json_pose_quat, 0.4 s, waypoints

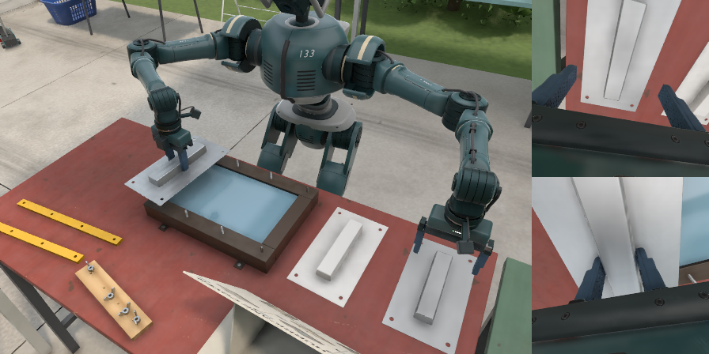R 486 -172 117, 0 0 -100, 12 99 0, 41. L 484 565 123, 1 0 -100, -2 -100 0, 110. Base. Camera 1119 521 842, -63 -40 -66, -49 87 -5
{"right": {"position": [0.486, -0.172, 0.117], "rotation": [0.001, 0.062, 0.998, -0.002], "gripper": 0.041}, "left": {"position": [0.484, 0.565, 0.123], "rotation": [0.002, -1.000, 0.008, -0.003], "gripper": 0.110}, "base": [0.000, 0.000, 0.000]}

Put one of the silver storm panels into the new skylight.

{"right": {"position": [0.475, -0.122, 0.101], "rotation": [0.002, 0.018, 1.000, 0.002], "gripper": 0.031}, "left": {"position": [0.484, 0.566, 0.123]}}
